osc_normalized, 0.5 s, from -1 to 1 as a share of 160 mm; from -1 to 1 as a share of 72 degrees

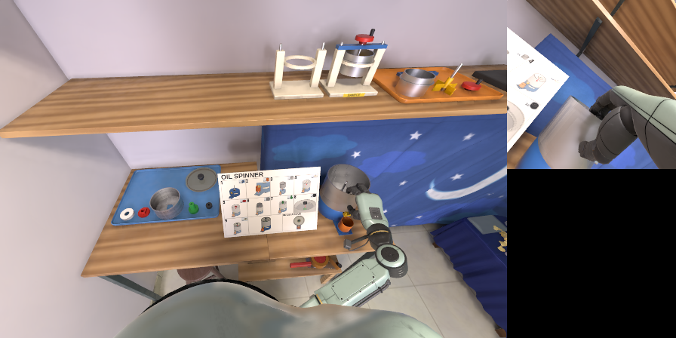R 266 -588 993, 57 -42 -71, 57 -41 71, 45, tips 20 24 149, 30 88 150, 8 88 150, -14 48 80. Base. Head -30 47. Camera 99 -40 1628, 59 -34 -73, -50 -86 0

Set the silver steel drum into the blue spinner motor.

[-0.079, -0.170, 0.002, -0.003, 0.003, 0.266, 0.21, 0.000, 0.000, 0.000, 0.000, 0.000, 0.000, 0.000, 0.000, 0.000, 0.000, 0.000, 0.000, 0.000, 0.000, 0.000, 0.000, 0.000]
